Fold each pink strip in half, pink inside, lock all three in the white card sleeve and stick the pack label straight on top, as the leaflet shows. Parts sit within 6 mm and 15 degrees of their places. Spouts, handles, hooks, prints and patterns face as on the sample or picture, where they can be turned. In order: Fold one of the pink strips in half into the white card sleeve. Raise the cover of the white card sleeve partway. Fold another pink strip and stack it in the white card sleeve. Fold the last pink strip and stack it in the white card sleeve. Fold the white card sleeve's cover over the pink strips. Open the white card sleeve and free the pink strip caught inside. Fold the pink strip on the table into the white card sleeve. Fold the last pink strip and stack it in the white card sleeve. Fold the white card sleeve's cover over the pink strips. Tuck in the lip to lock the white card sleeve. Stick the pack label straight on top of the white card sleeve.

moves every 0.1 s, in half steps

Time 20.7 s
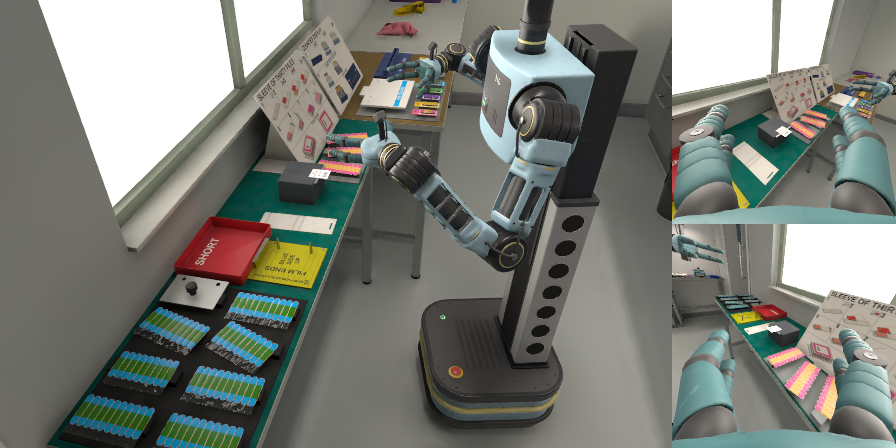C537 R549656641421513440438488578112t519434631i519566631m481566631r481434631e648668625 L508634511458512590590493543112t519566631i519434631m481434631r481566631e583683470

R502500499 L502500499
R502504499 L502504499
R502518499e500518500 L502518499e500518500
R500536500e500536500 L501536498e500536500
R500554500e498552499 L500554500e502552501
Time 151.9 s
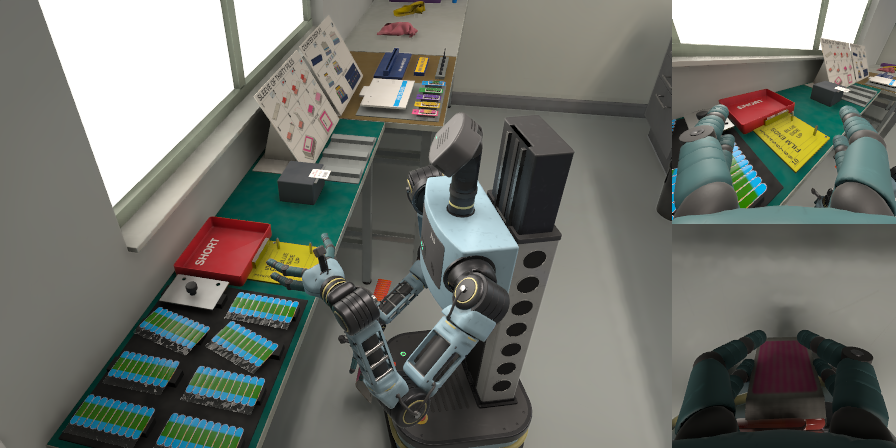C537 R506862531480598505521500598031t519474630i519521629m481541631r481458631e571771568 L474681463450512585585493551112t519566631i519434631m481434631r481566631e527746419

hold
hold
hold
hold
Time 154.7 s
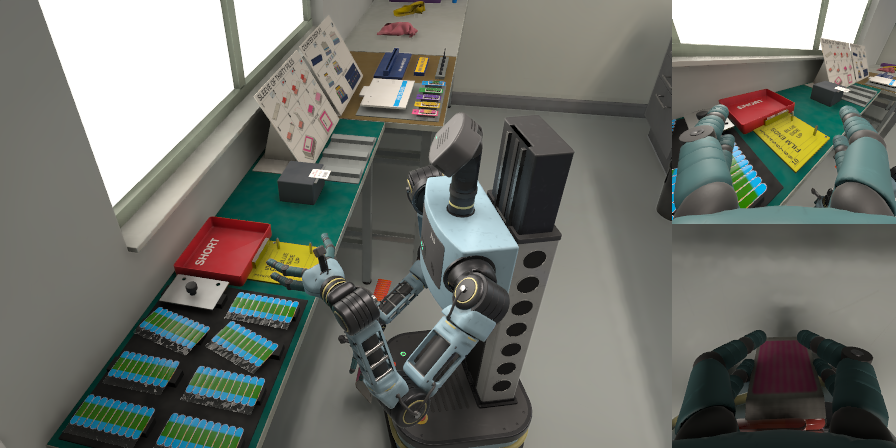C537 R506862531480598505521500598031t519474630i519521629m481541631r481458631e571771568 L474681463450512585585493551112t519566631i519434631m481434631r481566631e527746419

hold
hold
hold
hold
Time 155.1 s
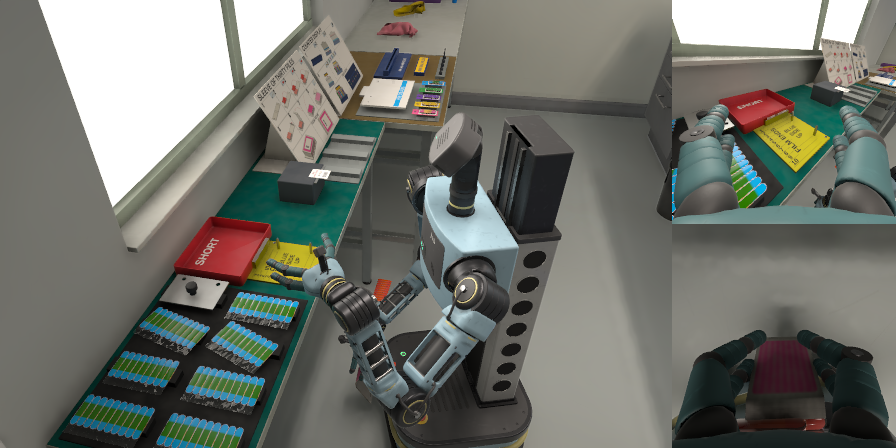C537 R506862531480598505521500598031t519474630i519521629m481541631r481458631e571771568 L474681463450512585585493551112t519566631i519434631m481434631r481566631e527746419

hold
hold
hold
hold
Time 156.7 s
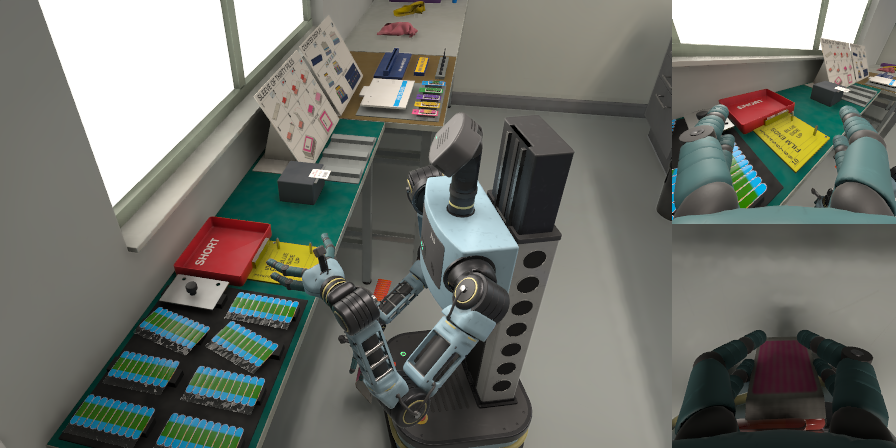C537 R506862531480598505521500598031t519474630i519521629m481541631r481458631e571771568 L474681463450512585585493551112t519566631i519434631m481434631r481566631e527746419

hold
R498496501
R495494503
R491494503
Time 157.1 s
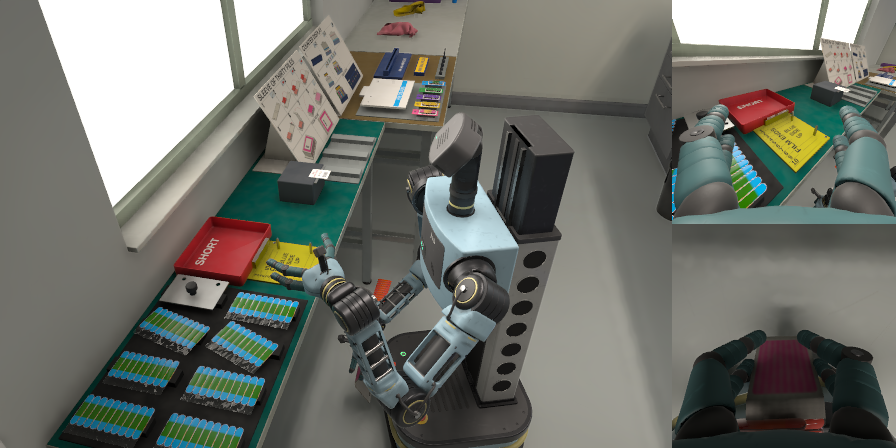C537 R506862531480598505521500598031t519474630i519521629m481541631r481458631e571771568 L474681463450512585585493551112t519566631i519434631m481434631r481566631e527746419

R486494504
R484496504
R482498505
R480498504
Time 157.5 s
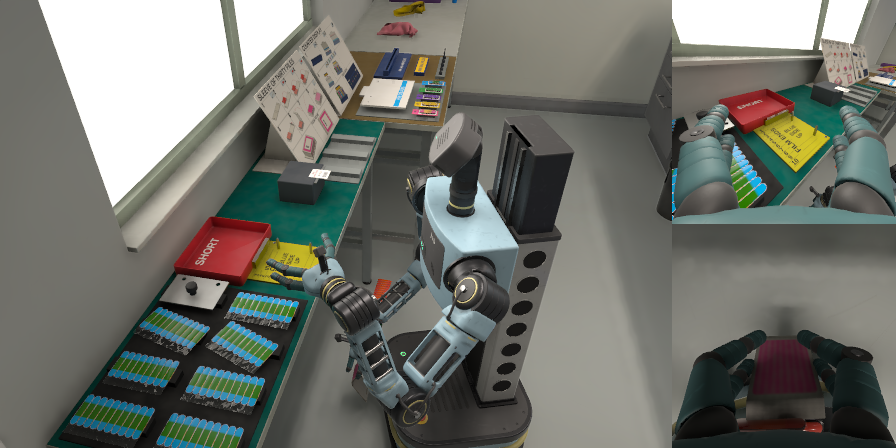C537 R503861532480598505521500598031t519474630i519521629m481541631r481458631e570771568 L474681463450512585585493551112t519566631i519434631m481434631r481566631e527746419

R477496506
R471490506
R462482507
R457476510
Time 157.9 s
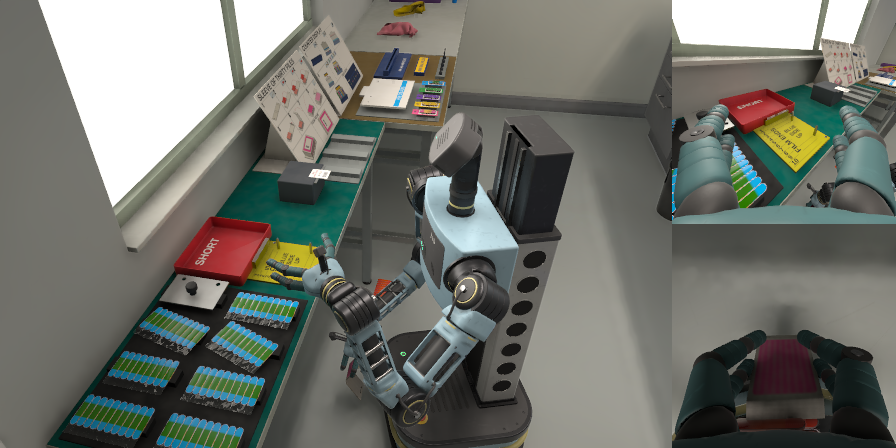C537 R498860533480598505521500598031t519474630i519521629m481541631r481458631e567772567 L474681463450512585585493551112t519566631i519434631m481434631r481566631e527746419

R455472509
R460472509
R467478507e477502508
R477484506e483500507
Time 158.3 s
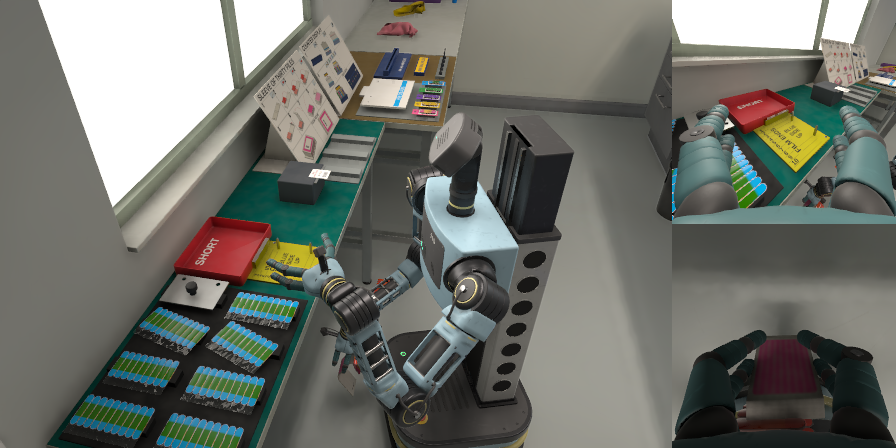C537 R491856534480598505521500598031t519474630i519521629m481541631r481458631e563772568 L474681463450512585585493551112t519566631i519434631m481434631r481566631e527746419

hold
hold
hold
hold
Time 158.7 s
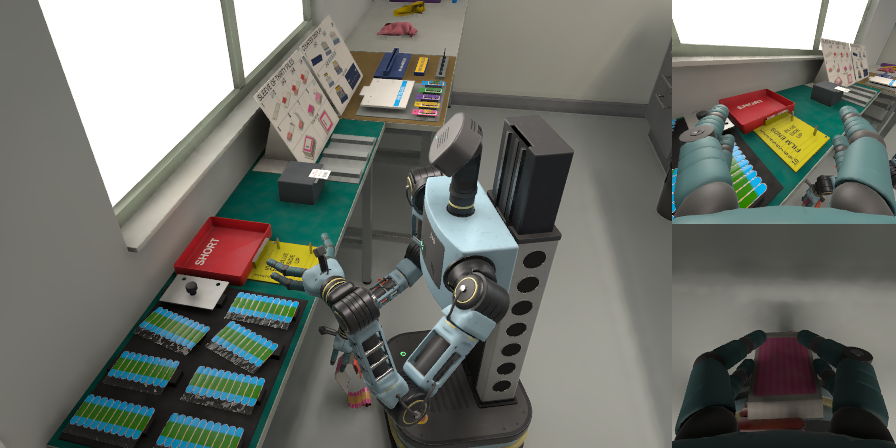C537 R491855534480598505521500598031t519474630i519521629m481541631r481458631e562772568 L474681463450512585585493551112t519566631i519434631m481434631r481566631e527746419

hold
hold
hold
hold
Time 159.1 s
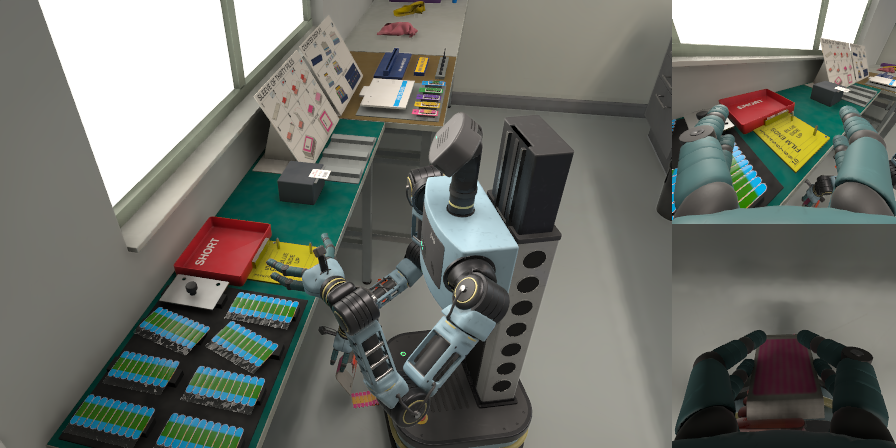C537 R491855534480598505521500598031t519474630i519521629m481541631r481458631e562772568 L474681463450512585585493551112t519566631i519434631m481434631r481566631e527746419

hold
hold
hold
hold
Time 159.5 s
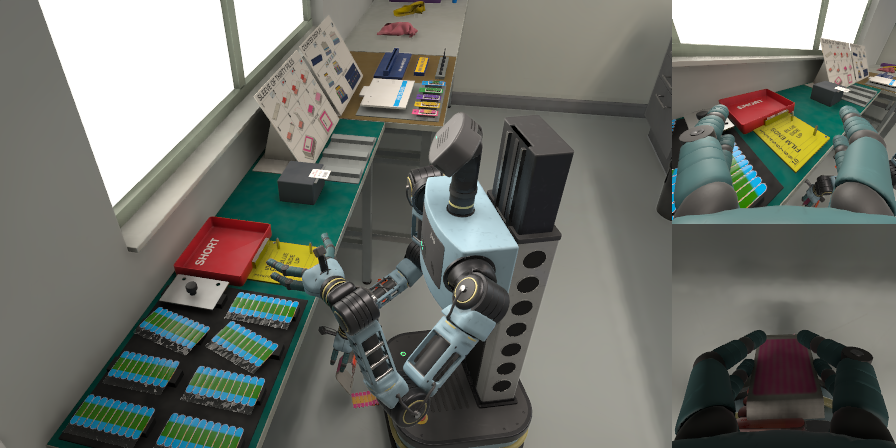C537 R491855534480598505521500598031t519474630i519521629m481541631r481458631e562772568 L474681463450512585585493551112t519566631i519434631m481434631r481566631e527746419

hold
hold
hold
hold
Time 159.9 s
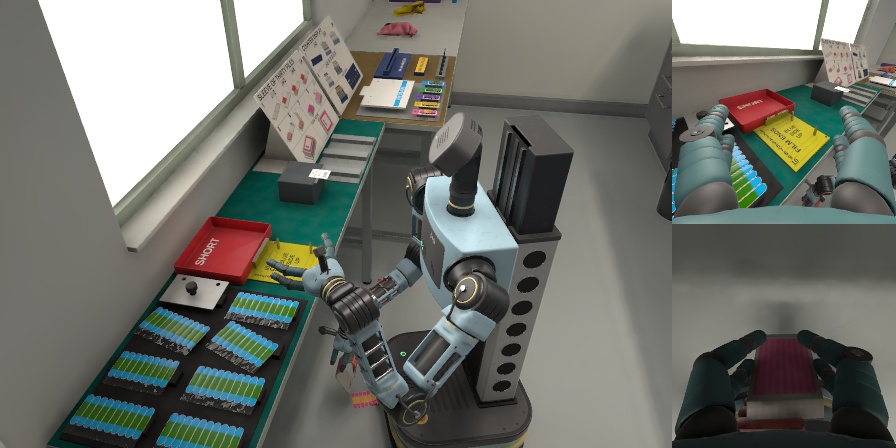C537 R491855534480598505521500598031t519474630i519521629m481541631r481458631e562772568 L474681463450512585585493551112t519566631i519434631m481434631r481566631e527746419

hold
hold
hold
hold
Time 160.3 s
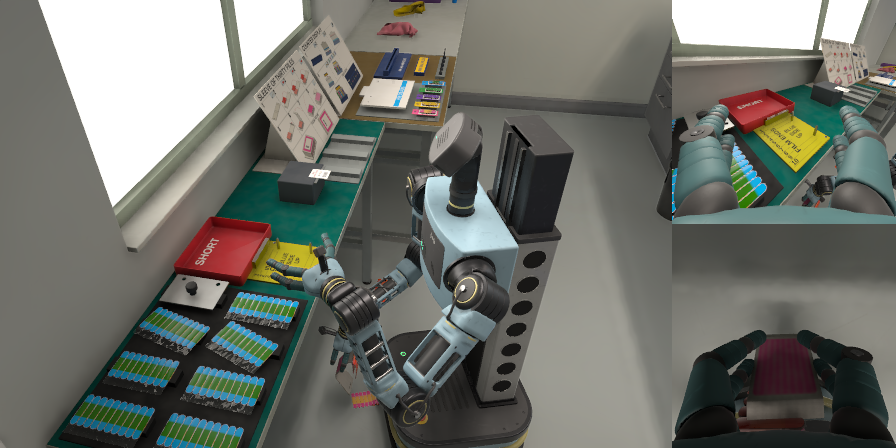C537 R491855534480598505521500598031t519474630i519521629m481541631r481458631e562772568 L474681463450512585585493551112t519566631i519434631m481434631r481566631e527746419

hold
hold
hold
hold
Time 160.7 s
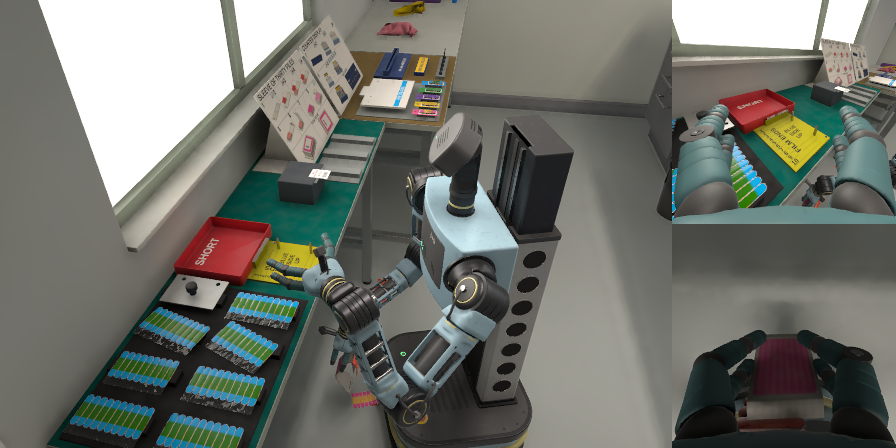C537 R491855534480598505521500598031t519474630i519521629m481541631r481458631e562772568 L474681463450512585585493551112t519566631i519434631m481434631r481566631e527746419

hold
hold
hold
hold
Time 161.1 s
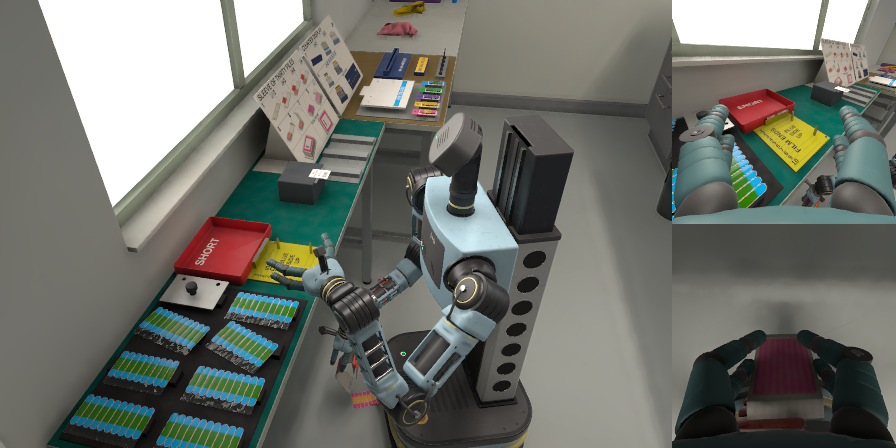C537 R491855534480598505521500598031t519474630i519521629m481541631r481458631e562772568 L474681463450512585585493551112t519566631i519434631m481434631r481566631e527746419

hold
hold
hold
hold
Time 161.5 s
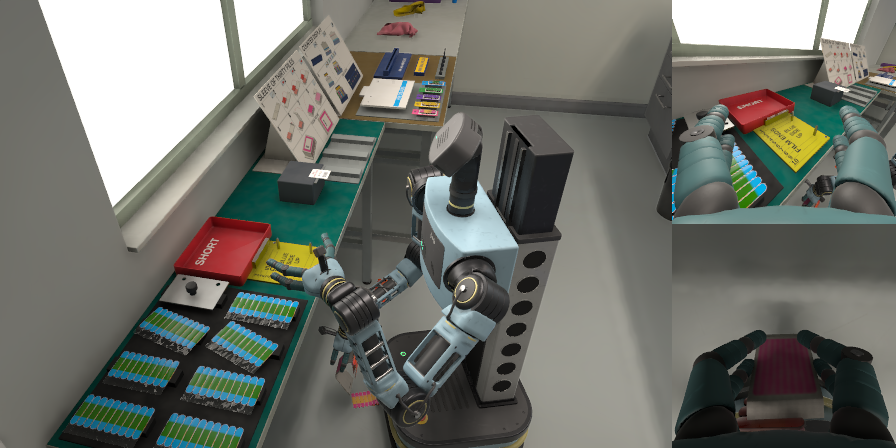C537 R491855534480598505521500598031t519474630i519521629m481541631r481458631e562772568 L474681463450512585585493551112t519566631i519434631m481434631r481566631e527746419

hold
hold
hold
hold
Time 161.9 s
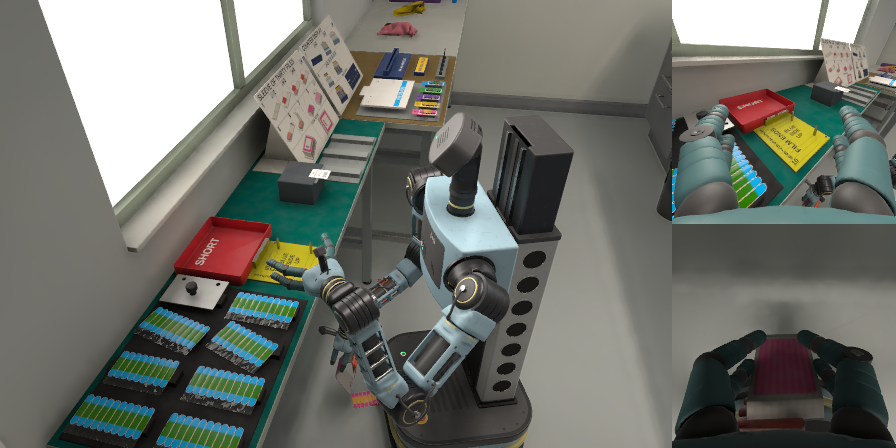C537 R491855534480598505521500598031t519474630i519521629m481541631r481458631e562772568 L474681463450512585585493551112t519566631i519434631m481434631r481566631e527746419

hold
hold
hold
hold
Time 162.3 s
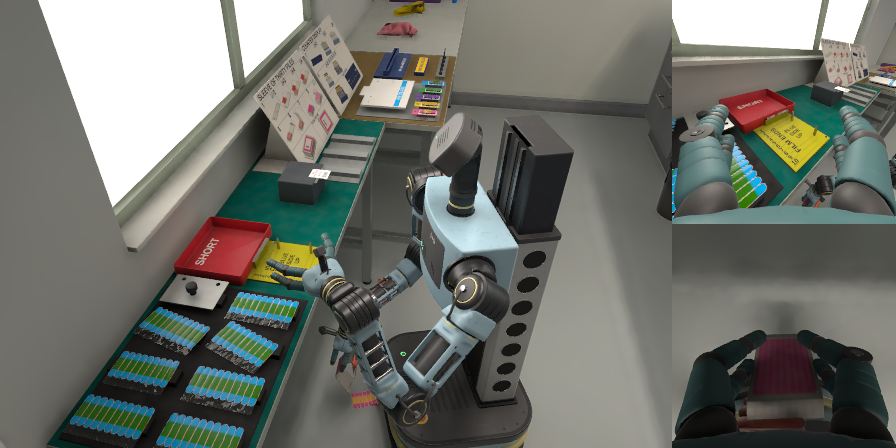C537 R491855534480598505521500598031t519474630i519521629m481541631r481458631e562772568 L474681463450512585585493551112t519566631i519434631m481434631r481566631e527746419

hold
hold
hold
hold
